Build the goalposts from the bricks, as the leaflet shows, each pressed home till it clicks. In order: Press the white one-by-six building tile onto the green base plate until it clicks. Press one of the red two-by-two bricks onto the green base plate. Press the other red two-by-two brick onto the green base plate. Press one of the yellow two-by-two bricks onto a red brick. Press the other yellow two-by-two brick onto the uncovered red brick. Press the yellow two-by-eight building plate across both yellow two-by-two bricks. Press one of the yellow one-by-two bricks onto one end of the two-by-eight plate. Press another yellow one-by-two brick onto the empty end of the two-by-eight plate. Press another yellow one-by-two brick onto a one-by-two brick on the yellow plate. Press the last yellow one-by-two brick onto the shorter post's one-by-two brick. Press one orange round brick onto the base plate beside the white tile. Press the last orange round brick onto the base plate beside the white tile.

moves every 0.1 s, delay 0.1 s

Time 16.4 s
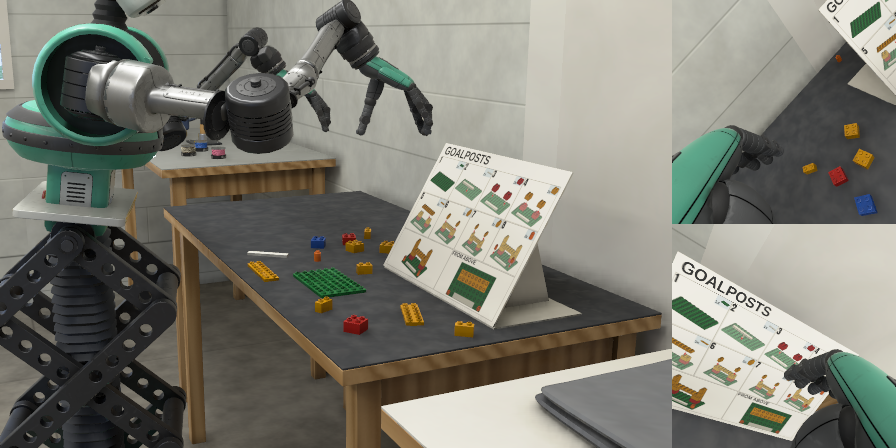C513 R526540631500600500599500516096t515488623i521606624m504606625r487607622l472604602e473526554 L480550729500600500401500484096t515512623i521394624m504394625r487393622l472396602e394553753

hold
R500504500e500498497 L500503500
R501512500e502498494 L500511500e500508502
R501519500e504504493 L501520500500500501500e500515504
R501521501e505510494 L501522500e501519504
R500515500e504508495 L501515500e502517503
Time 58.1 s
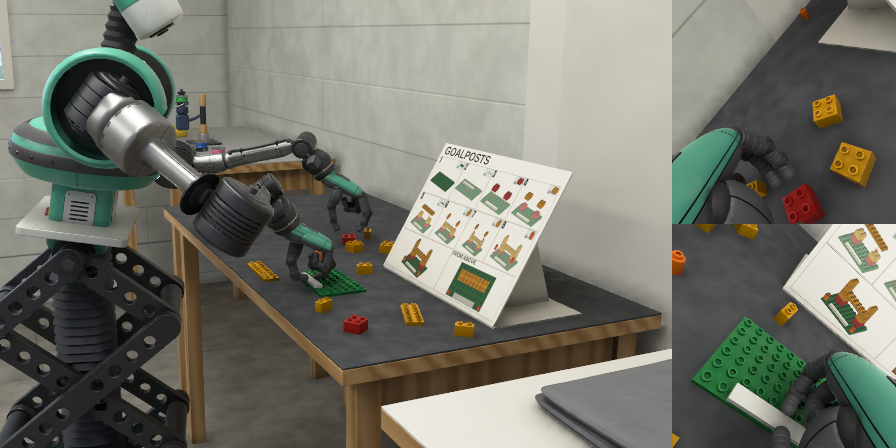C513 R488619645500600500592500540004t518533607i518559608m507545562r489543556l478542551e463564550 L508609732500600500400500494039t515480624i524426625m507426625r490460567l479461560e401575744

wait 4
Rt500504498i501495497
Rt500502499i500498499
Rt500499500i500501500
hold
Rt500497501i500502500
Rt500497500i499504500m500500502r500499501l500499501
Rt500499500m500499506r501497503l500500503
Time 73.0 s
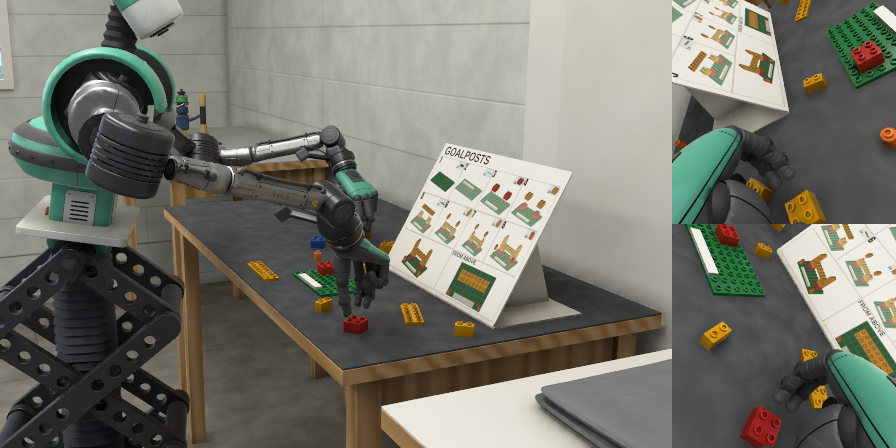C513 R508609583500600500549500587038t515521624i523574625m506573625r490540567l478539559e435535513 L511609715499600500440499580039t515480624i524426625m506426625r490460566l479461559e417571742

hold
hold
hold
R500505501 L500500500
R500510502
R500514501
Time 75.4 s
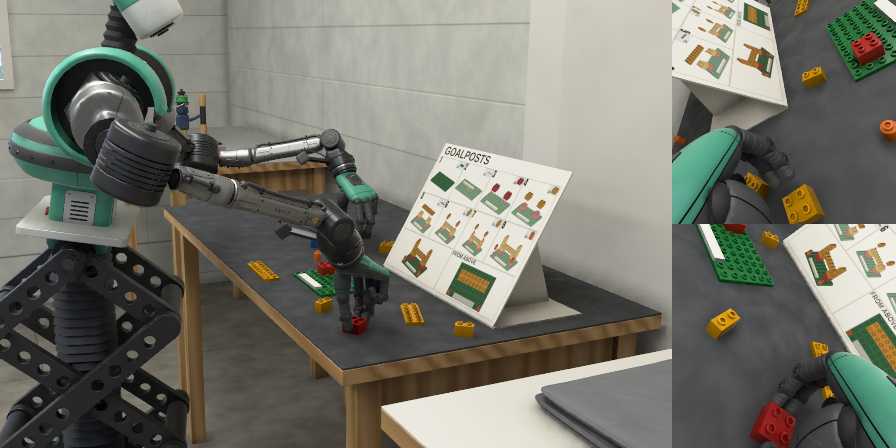C513 R508616584500600500549500587029t515524624i524568626m506568626r490540567l478539559e436538514 L511609715499600501440499580039t515480624i524426625m506426625r490460566l479461560e417571742

Rt500505499i500498499m500498499r500500499
Rt501518495i499494498m500494497r500500497l501501498
Rt503529491i499490497m499490495
R500494502500499500500t503530490i498487496m499487495r500500497l501501497
R500483505500498500500i498485495m499486494r500500497
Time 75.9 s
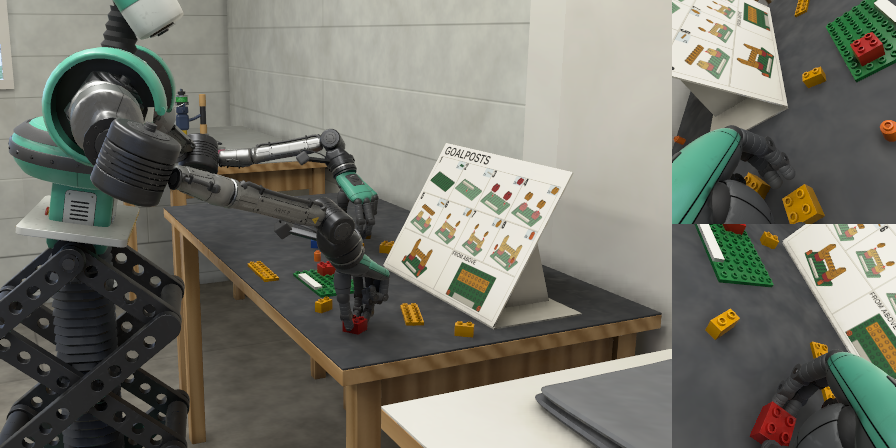C513 R508615584500600500548500587026t515526624i523567625m506567625r490540564l479540557e436538514 L511609715499600501440499580039t515480624i524426625m506426625r490460566l479461560e417571742

R499476516500493500500r500500497l500500498
R497477531500486501500i499485496r500500497l500500498
R496482545500480501500i499486496r500500497l500500498
R496489551499478500500
R496494553500477500500m500486495r500501497l500501498e535515526
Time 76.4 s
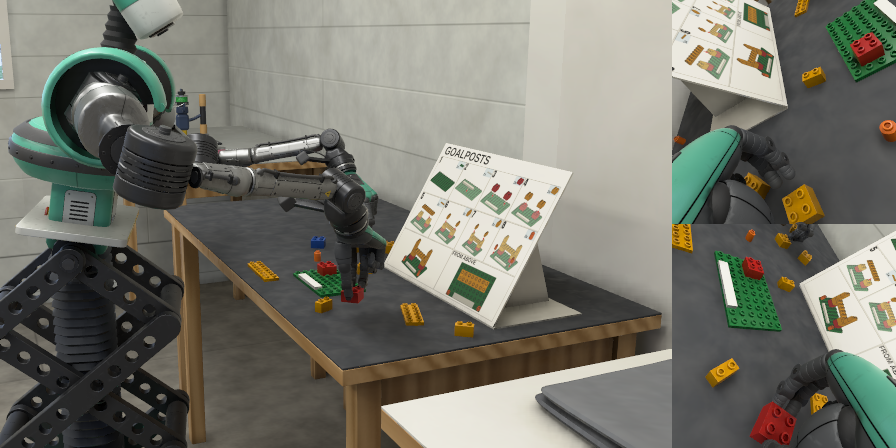C513 R507605601500600500524500597026t515526624i524567625m506566625r490540559l479540554e445542520 L511609715499600501440499580039t515480624i524426625m506426625r490460566l479461560e417571742

R495496553500476501500e536514531
R495497554500476501500e536514535
R495499554501476500500r499501499l500501499e535514540
R495503552501477500500
R496505550500478500500
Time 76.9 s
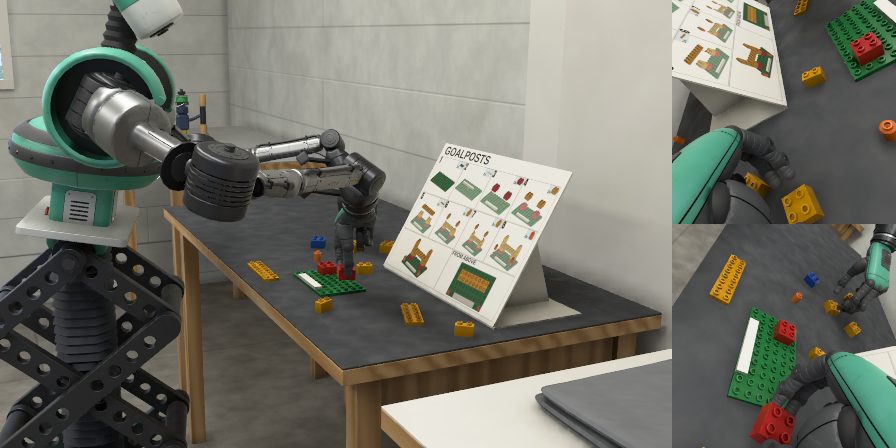C513 R505604627500600500484500599026t515526624i524567625m507567625r490541557l478541552e461548534 L511609715499600501440499580039t515480624i524426625m506426625r490460566l479461560e417571742

R496511541500482500500r500501499l500500499
R497517527500489500500
R498516512500495500500
R499508504
hold
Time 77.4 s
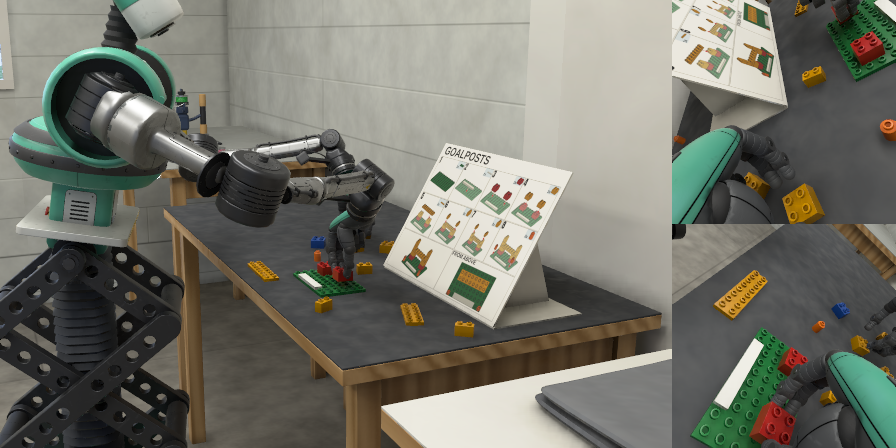C513 R503611642499600499461501592026t515526624i524567625m507567625r490542556l478542551e470554553 L511609715499600501440499580039t515480624i524426625m506426625r490460566l479461560e417571742

hold
hold
R501500499501499499500
R503500499502497498500
R503501499
R501503499
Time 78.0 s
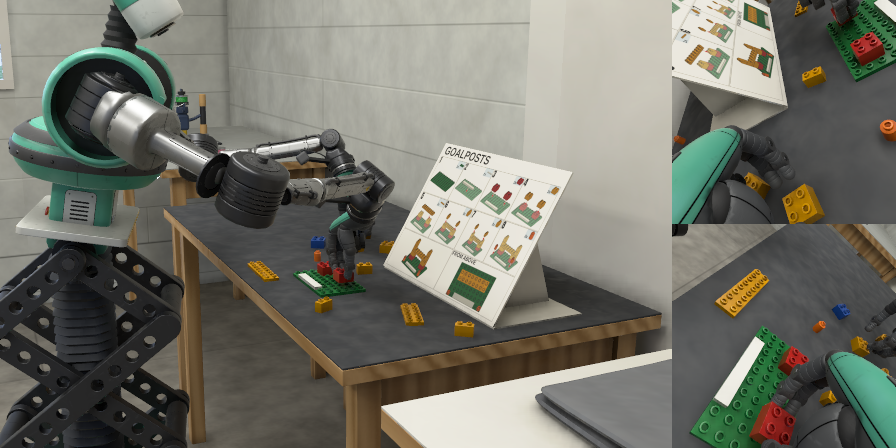C513 R504611642501600501460500592026t515526624i524567625m507567625r490542556l478542551e470554552 L511609715499600501440499580039t515480624i524426625m506426625r490460566l479461560e417571742

R500505499500499500500
R500506500
R500505500
R499505500
R499506500
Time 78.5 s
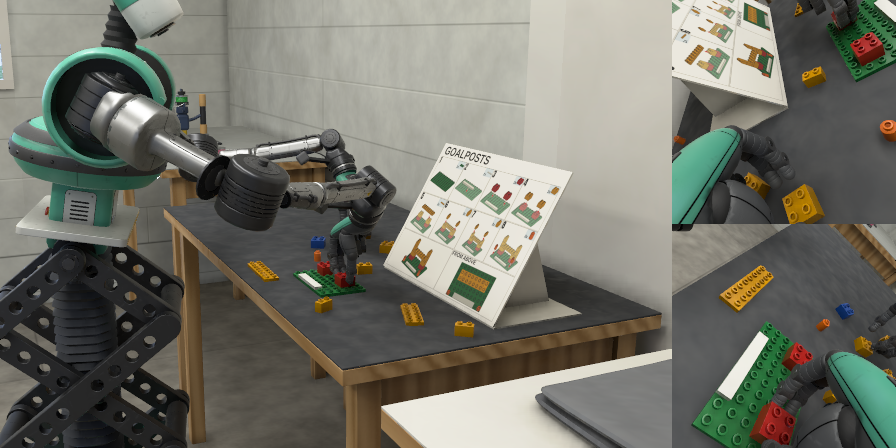C513 R504614642501600501458500591026t515526624i524567625m507567625r490542556l478542551e469555553 L511609715499600501440499580039t515480624i524426625m506426625r490460566l479461560e417571742

R499508500
R499510500
R500509500500500500500
R499510500
R499512500
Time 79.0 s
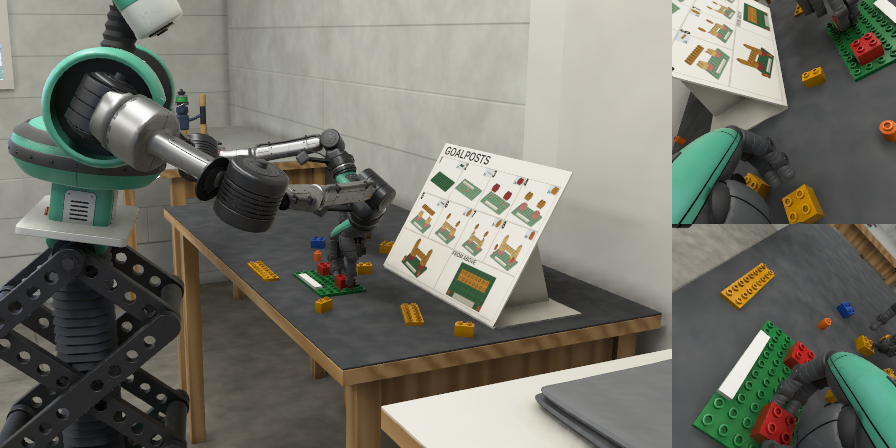C513 R504615642502600502459499591026t516526624i524566625m507566625r490542556l478542551e469556553 L511609715499600501440499580039t515480624i524426625m506426625r490460566l479461560e417571742

R499513499
R501501500500500500500
hold
hold
hold
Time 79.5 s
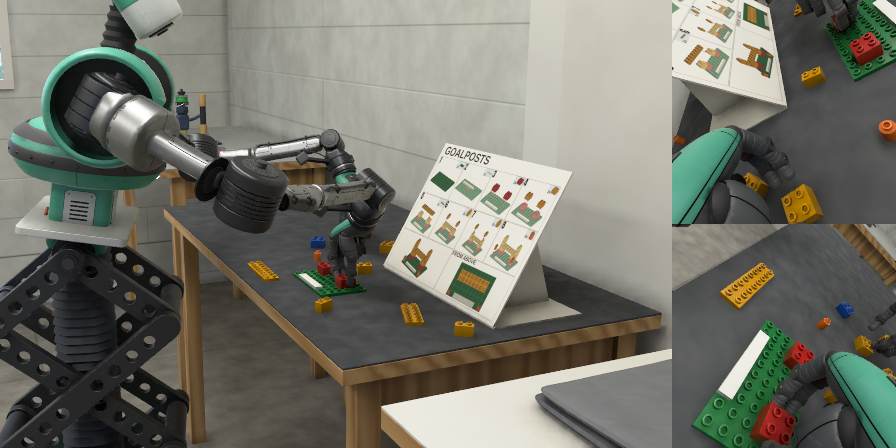C513 R505615642502600502459499591026t515526624i524566625m507566625r490542556l478542551e469556553 L511609715499600501440499580039t515480624i524426625m506426625r490460566l479461560e417571742

R499502500
hold
hold
R498502499499500501500 L501503501
L502507502499500499500
L502510501
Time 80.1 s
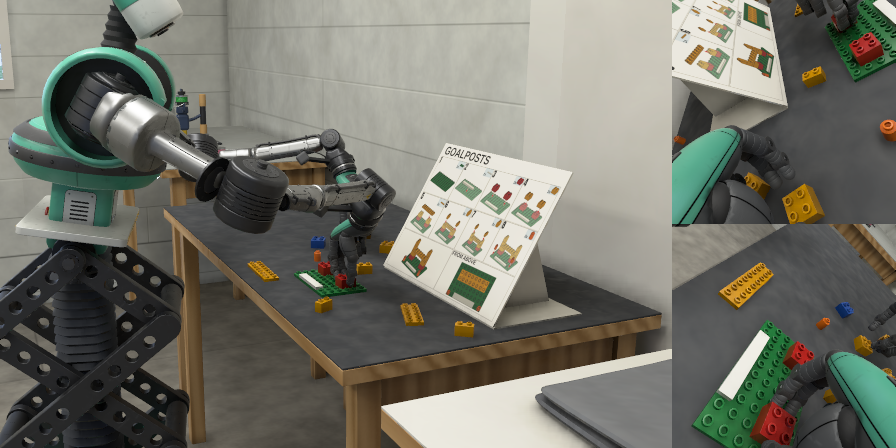C513 R504615642502600502459499591026t515526624i524566625m507566625r490542556l478542551e469556553 L511609715499600501440499580039t515480624i524426625m506426625r490460566l479461560e417571742

L501513501
L500513500
L499509500
L500504500
L500501500
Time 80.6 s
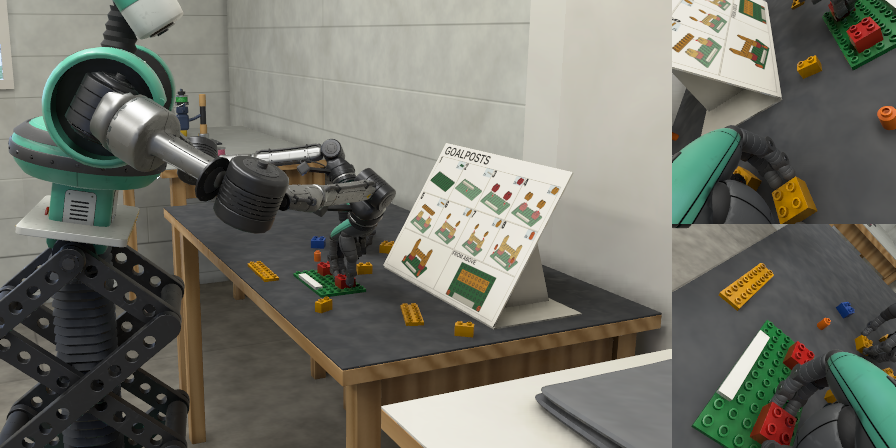C513 R504615642502600501459499591026t515526624i524566625m507566625r490542556l478542551e469556553 L511615716500600500440500580039t515480624i524426625m506426625r490460566l479461560e416572741

hold
L500500500
Rt503527491r500501500
R499501500t501514497i499494499m499493498 Lt500495500i500504500m500504500
Rt500499500i500501500m500500501r500499500
R499499500m500501500r500499500 Lt500495500i500504500m500504500
R500498499t500499500i500502500m500502500 L500500500t500496500i500504500m500504500
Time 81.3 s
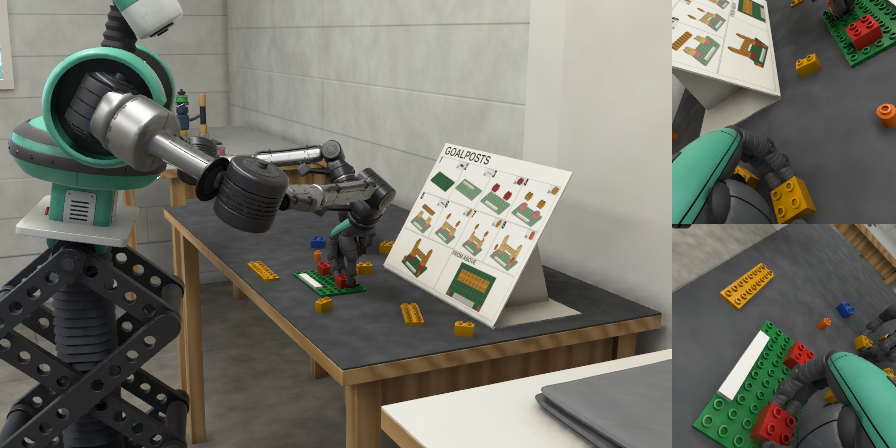C513 R504615642502600501459499591029t515524624i524568625m506567626r490542556l478542551e469556553 L511616716500600500440500580031t515476624i524430625m506430625r490460566l479461560e416573741

R500492499t500499500i500502500m500502499 Lt500499500i500505500m500504500
R500483500t500497500i500503500m500503500 Lt500495499i500502500m500502500
R501475493500506500500t500496500i500504500m500505500r500498502l500499501 L499493499t501483495i499506498m500506497r500499498l500500498
R503470480500514500500t500497500r500499506l501498505 L498483496500501500500t502472490i498511496m500511495r500500497
R504472469500521500500t500499500r500499505l501499504 L496475486500502500500t503471490i498513496m500513495r500500497l501500497
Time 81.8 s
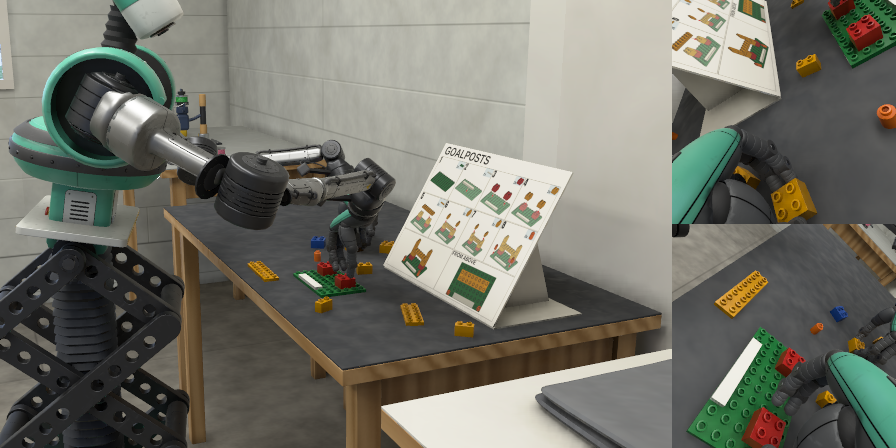C513 R505607640502600501464500593037t515520624i524572625m506572625r490541557l478541551e468552547 L511614715500600500440500580027t515474624i524432625m506432625r490459565l479461558e416572742

R504477463500525501500i500501500l501499506e480483460 L492475472500504500500i498515496m500514495r500500497
R504482462500526501500r500500502e477482461 L488480461500505500500r500500497l501500498
R505485462500526501500r500500502l500499504 L486485456500506500500m499514495r500500497l500500498
R505486462500527501500r500500502l500500502 L486489453500506500500r500500497l500500498
R504487462500527501500r500500502 L486492452500506500500
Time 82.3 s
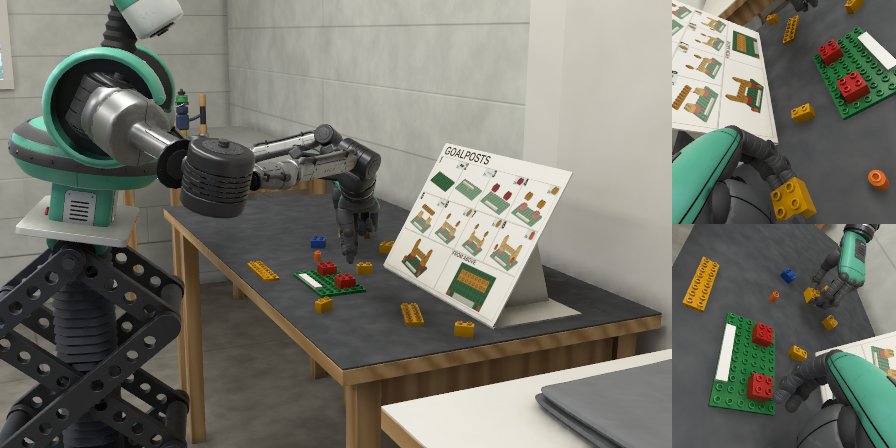C513 R507596621501600501510499600039t515520624i524573625m506574625r490540563l478539559e455544527 L506603698500600500447500585026t515473624i523432625m506432625r490460560l479461555e417573740

R504488462500526500500r500500502 L486494452500506500500r500499497l500499498
R504488462499526500500r500500502 L485495452499507500500
R504489462499527501500 L486498453499507500500
R504489462500527501500 L487502456500506500500r499499499l500499498
R504491463500526500500 L489508465500505500500
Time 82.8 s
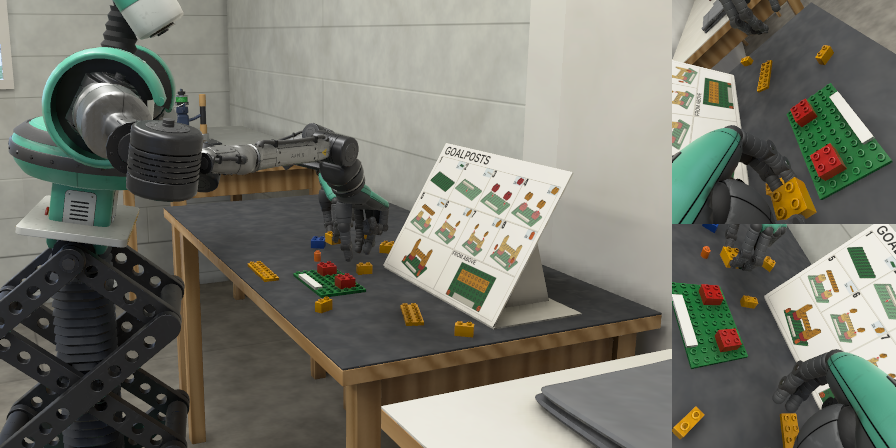C513 R509590600500600500556500583039t515520624i524573625m506574625r490540566l478539560e440535515 L499601672501600500457500590026t515473624i523432625m506432625r491459557l479459552e421577734

R504493465499524500500 L493514478499503500500
R503499471499520501500 L496513489r500498499
R502505479499515501500
R501507488500509500500 L500501500500500500500
hold
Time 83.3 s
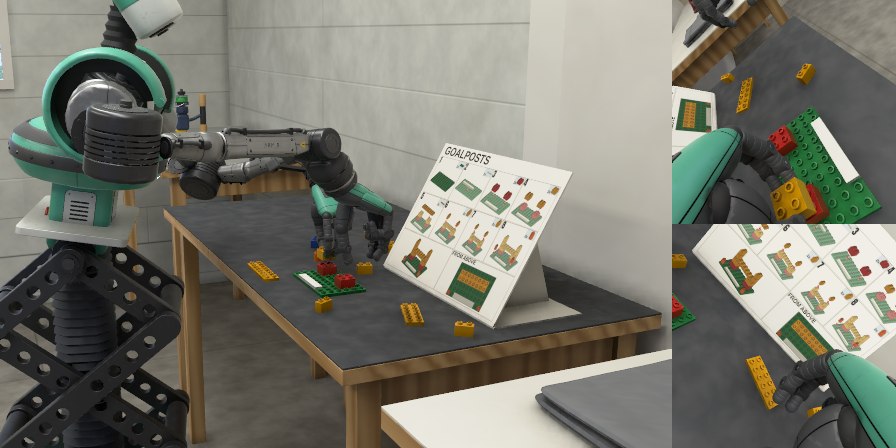C513 R511589586499600500581501559039t515520624i524573625m506574625r490540566l478539560e433531512 L496606664500600500460500592026t515473624i523432625m506432625r490457556l478459551e421579731

hold
R500500500499500500500
hold
hold
L500500498499501501500
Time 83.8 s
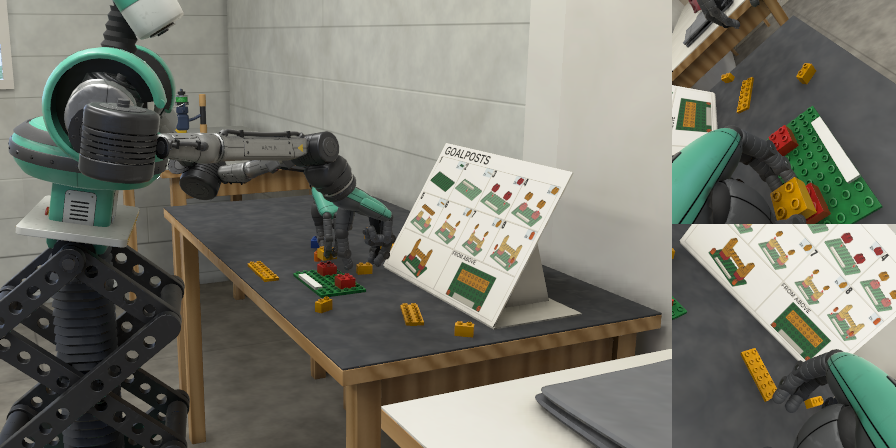C513 R511590585499600499583501556039t515520624i524573625m506574625r490540566l478539560e432531512 L496606664500600500460500592026t515473624i523432625m506432625r490457556l478459551e421579731

L499501497
L499503498499501501500
L499505499
L500506500
L500505500
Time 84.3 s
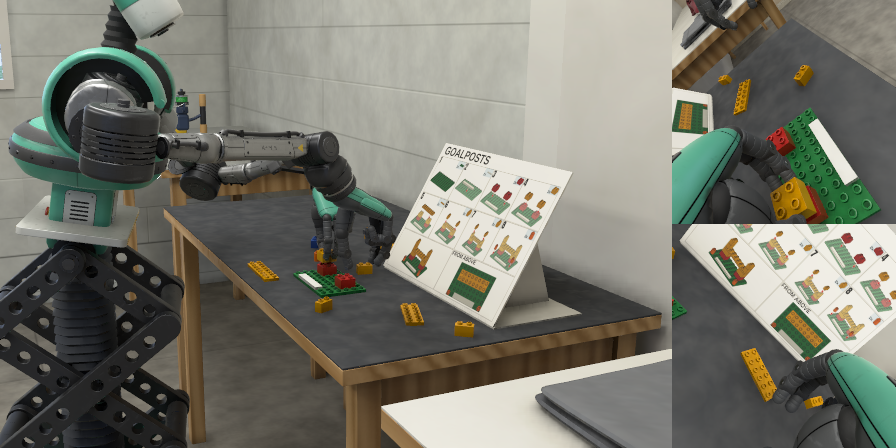C513 R511590585499600499583501556039t515520624i524573625m506574625r490540566l478539560e432531512 L496608663499600499462501592026t515473624i523432625m506432625r490457556l478459551e421580730

L500505500
L500505500
L500506500
L500508500
L500510500
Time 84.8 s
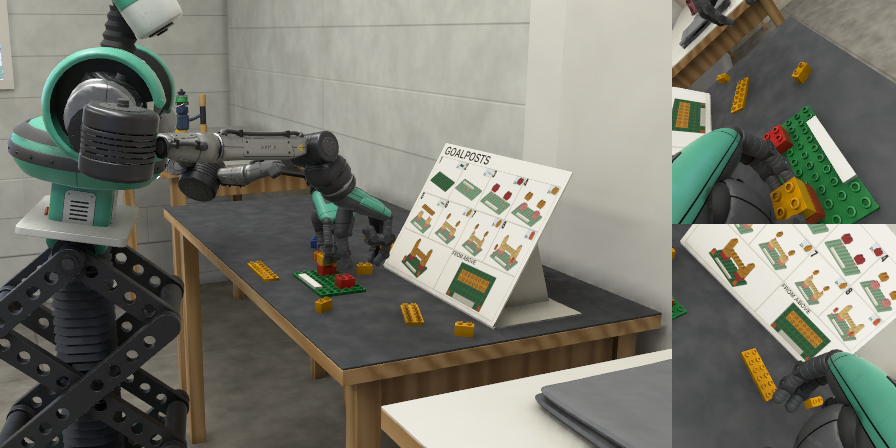C513 R511590585500600499583501556039t515520624i524573625m506574625r490540566l478539560e432531512 L496609663499600498462501592026t516473624i523432625m506433625r490457556l478459551e421580730

L500510500
L500512500
L500514500
L501501500500500500500
L500500500500500501500
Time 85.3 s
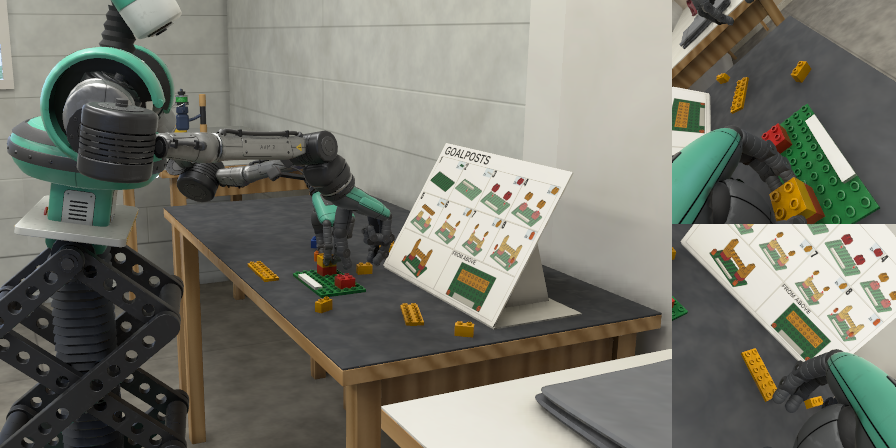C513 R511590585500600499583501556039t515520624i524573625m506574625r490540566l478539560e432531512 L496610663500600498462502592026t516474624i523433625m506433624r490457556l478459551e421580730

hold
hold
hold
hold
hold
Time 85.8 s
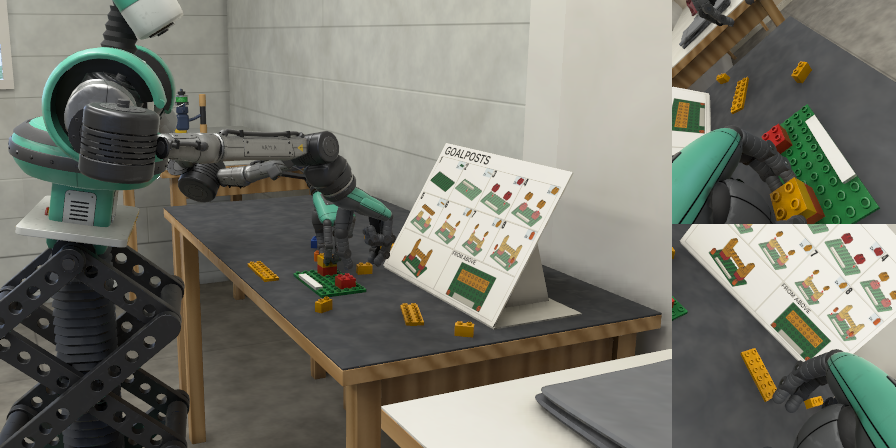C513 R511590585499600499583501556039t515520624i524574625m506574625r490540566l478539560e432531512 L496610663500600498462502592026t516474624i523433625m506433624r490457556l478459551e421580730

Rt500499501i499503501m500498499
Rt500491501i498512502m499486491
Rt500479501i496519501m499473473
Rt500474499i495525498m500474463
Rt500478497i494518497m501488465
Ri495511497m501498479
Rm500499489
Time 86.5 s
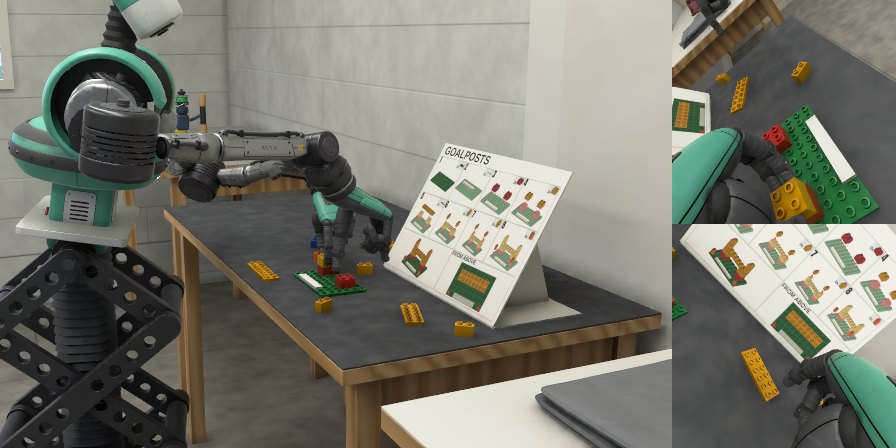C513 R511590585499600499583501556067t515491624i517603625m506544582r490540566l478539560e432531512 L496610663500600498462502592026t516474624i523433625m506433624r490457556l478459551e421580730

Rm500499495
Ri500501500
hold
hold
R494502511500501500500t500508502i500497501 L499501501501500501500t502478493i499510497m500510496
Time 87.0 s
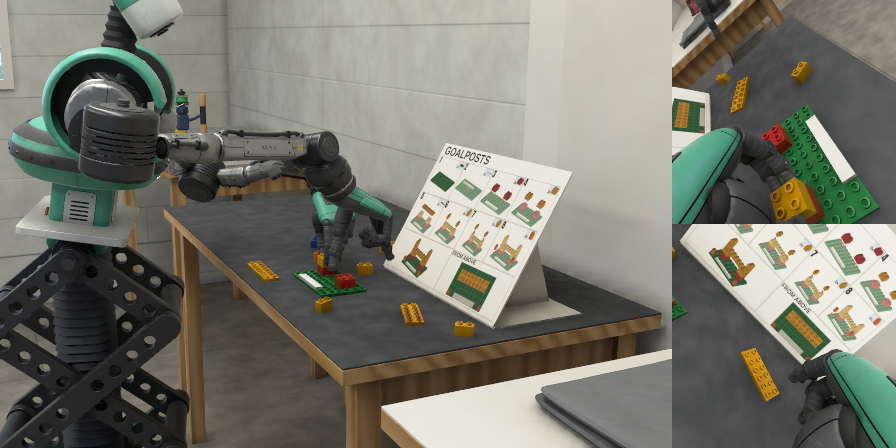C513 R511590585499600499583501556072t515488623i515606624m506544575r490540566l478539560e432531512 L496610663500600498462502592026t516474624i523433625m506433624r490457556l478459551e421580730

R486504524500502500500t500513502i500492502 L499500501t500492498i500503499m500503499
R479506535500502500500t501515500i500489502 L499499501t500501500i500499500m500499500
R476507541500503500500t500511496i500487499 L500496500t500501500i500499500m500499500
R473508546500503500500t500509490i500489494 L500488500t500502500i500499500m500499500
R473508548500503500500t501511483i500490488 L502480502500499500500t500502500i500498500m500498500
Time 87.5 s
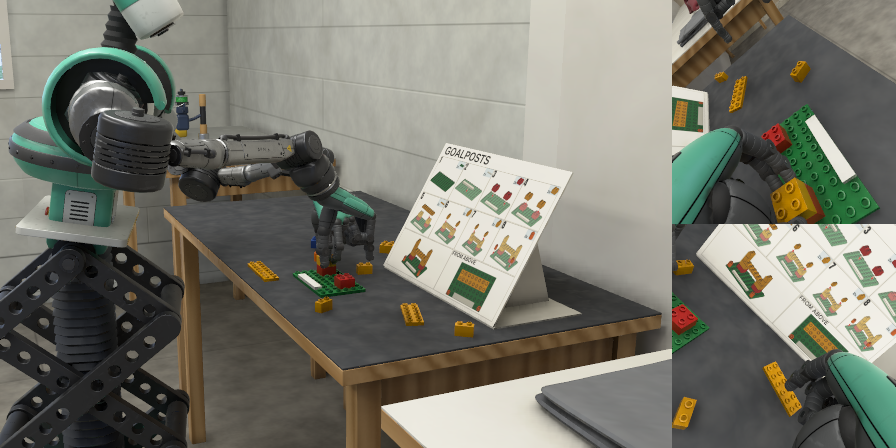C513 R502593600499600499585501553046t515506622i515590625m506544575r490540566l478539560e439537515 L496609663499600499462500592030t516476624i523431625m506431625r490457556l478459551e421580730

R472508548500504500500t501509486i501489484 L509477512500494500500t500505500i500496500m500496500r500501501l500501501
R472508548500504500500t500505492i501490488e532525527 L517479524500489500500t500504500r500501502l501502503
R472509548500503500500t499504497i500497494 L523486534501484500500t500502500r500502506l500502505
R472508548500503500500i500502500 L526493540501482500500r500501504
R471509548500504500500t500505499i500499499m500500499r500500499l500500499 L528499541501481500500r500503504l500500502
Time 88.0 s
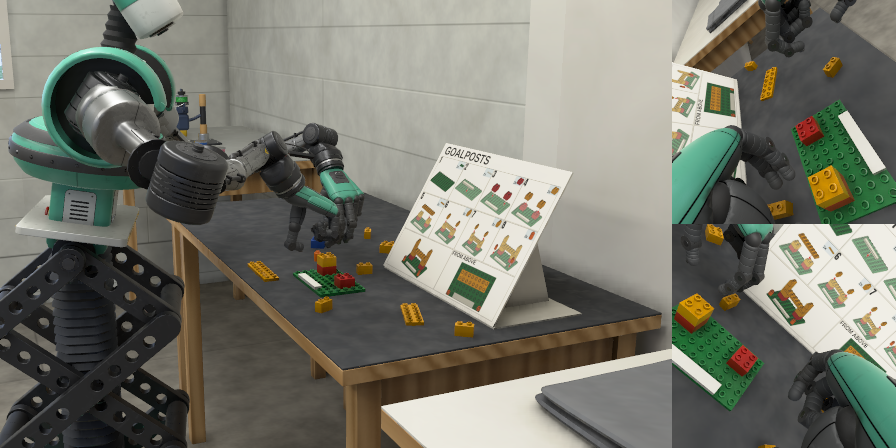C513 R489597623500600499588501548028t516517607i516576608m506544575r490540566l478539560e452548526 L502599672499600499449500586038t515480624i523427625m506427625r490458559l479461554e423576733

R472508548500504500500t500501500i500498500r500500501l501500500 L529501541501481500500r500502503l500499503
R472508547500503500500t500502500i500496499r500500499e522527553 L528502541501481500500r500501503
R472509547500503500500t501505499i501494498m500500497r500500497l500500498e518523555 L528502542501481499500l501500502
R472510547501503500500t501499500i500499500m500500501r500500501l500499500e512522557 L527504541501481499500r500500502l501500501
R472513546501503500500i500502501m500500501r500500501l500500501e506522557 L527506540501481499500r500499502
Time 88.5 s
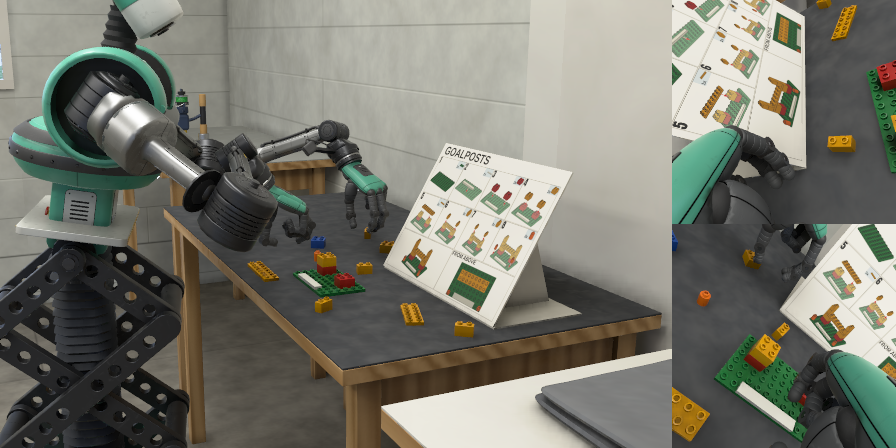C513 R472602650500600499591501542020t516523606i517572606m506544572r490540564l479539558e466566559 L519600696499600500420499560038t515480624i523427625m506427625r490461564l479460558e424573736

R474518543500503500500r500500502e499520552 L525510537501482499500l500501501
R477523537500502500500e494517544 L522514533501484500500
R484525525500501500500 L516517523501489500500
R492525512 L509519512501494499500
R497515504 L503512504
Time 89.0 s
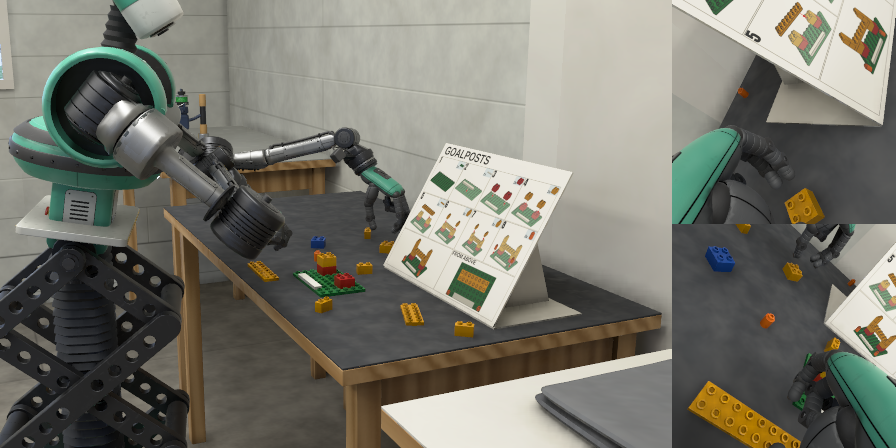C513 R461611668500600499593501538025t517519606i517575608m506544574r490540566l479539560e464573578 L529606712498600500407499537038t515480624i523427625m506427625r490460566l479461559e427572735

L500505501
R500500500
hold
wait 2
L501503499
L501506498
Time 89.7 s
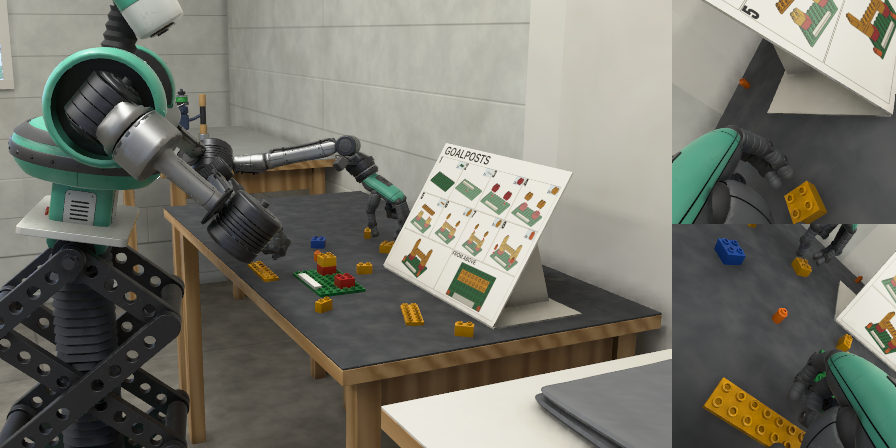C513 R461615669500600499593501538025t517519606i517575608m506544574r490540566l479539560e463575578 L530609714499600501407499536038t515480624i523427625m506427625r490460566l479461559e426573734

L500510498
L500513500
L500512500
L500508500
hold
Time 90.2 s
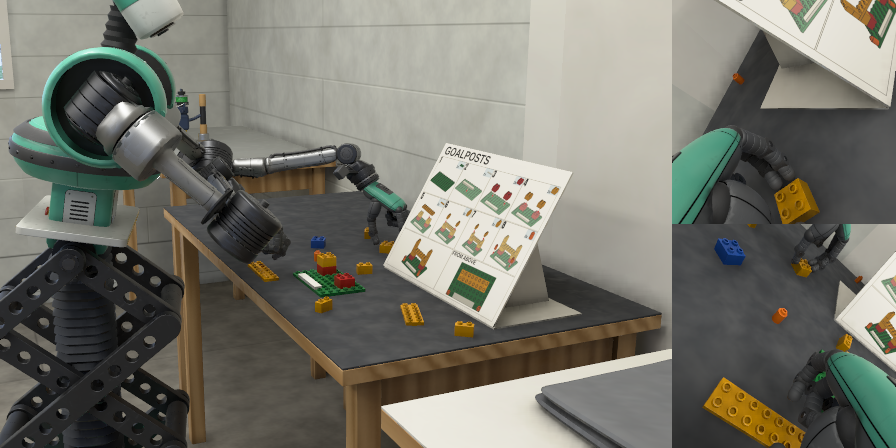C513 R461615669500600499593501538025t517519606i517575608m506544574r490540566l479539560e463575578 L531614713499600500407499536038t515480624i523427625m506427625r490460566l479461559e426574733

hold
hold
Lt500495500i500504500m500504500
hold
Li500504500m500504500
Lt499496500i500504500m500504500
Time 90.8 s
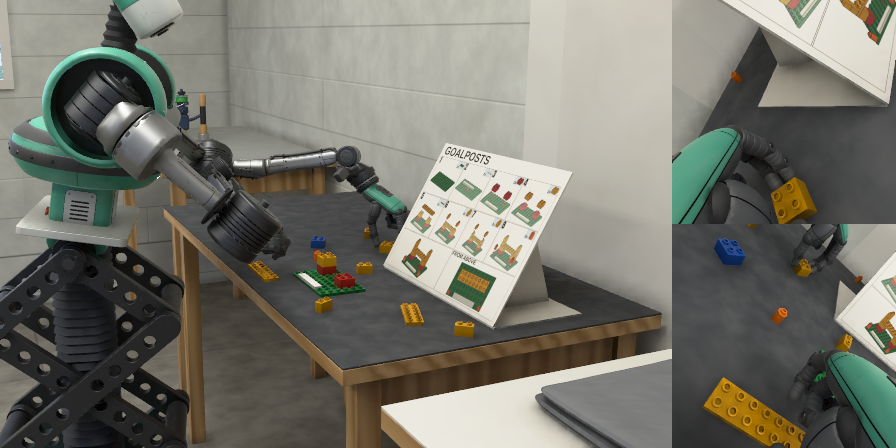C513 R461615669500600499593501538025t517519606i517575608m506544574r490540566l479539560e463575578 L531615713499600501407499536031t516476624i523430625m506430625r490460566l479461559e426574733

Lt499501500i500504500m500504500
Lt500496500i500502500m500501500
Lt502484496i499506498m500505498r500500498l500499498
Lt503472491i499510497m500510496r500500497l501500497
L499493500t503471490i499513496m500513495r500500497l501499497
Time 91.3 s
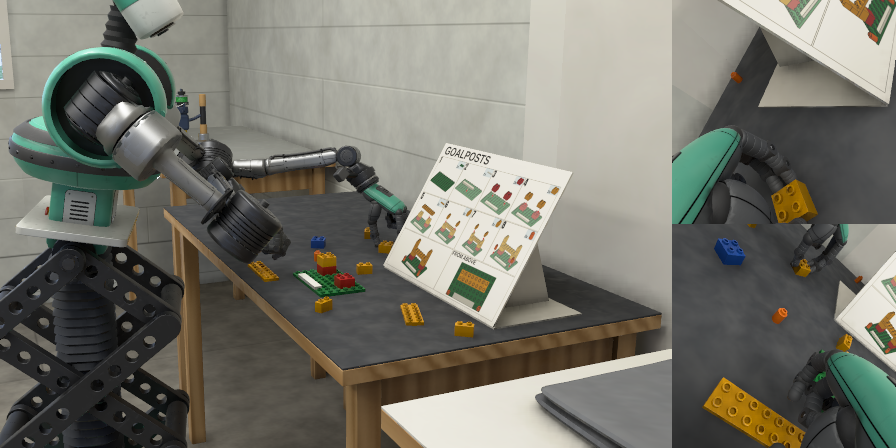C513 R461615669500600499593501538025t517519606i517575608m506544574r490540566l479539560e463575578 L531615713499600501407499536027t515474624i523432625m506432625r490460565l478461558e426574733

L499481499t503471490i498515496m499515495r500500497l501499498
L497469492500502499500t503472490m499515494r500500497l501500498
L494463482500505500500r500500497l500500498
L489466470500510500500r500500497l500500498
L486474459499513500500
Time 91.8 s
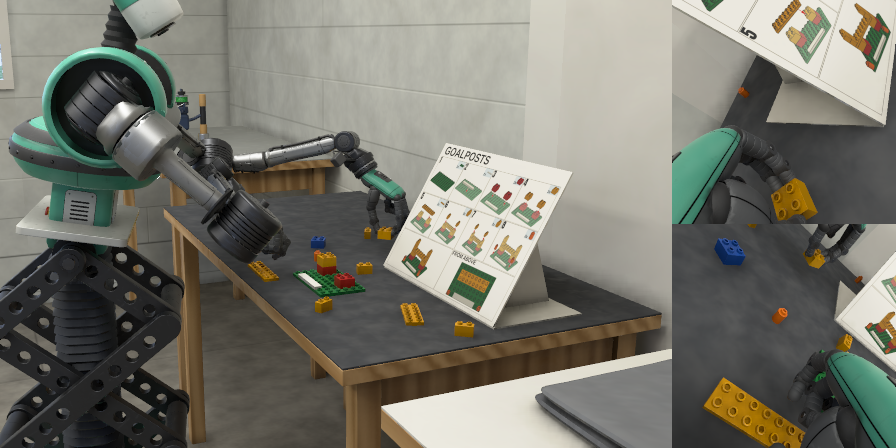C513 R461615669500600499593501538025t517519606i517575608m506544574r490540566l479539560e463575578 L529604710500600501408500539026t516473624i523433625m506433625r490460561l479460555e427572735

L483485452499516500500r500499497l500499498
L482492450500517500500
L481497450500517501500
L481499449499516501500r499499499l500499499
L482499449499516500500
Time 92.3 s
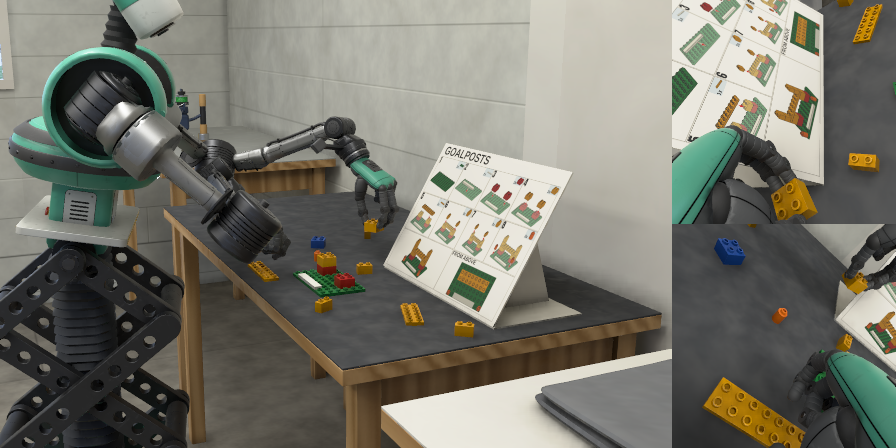C513 R461615669500600499593501538025t517519606i517575608m506544574r490540566l479539560e463575578 L520596686500600501422500563026t516473624i523433625m506433625r491459557l479459552e429573732

L482500449499517500500
L482500449500517500500r500499499
L482501449500517500500
L482505451499516500500
L483511454499515500500
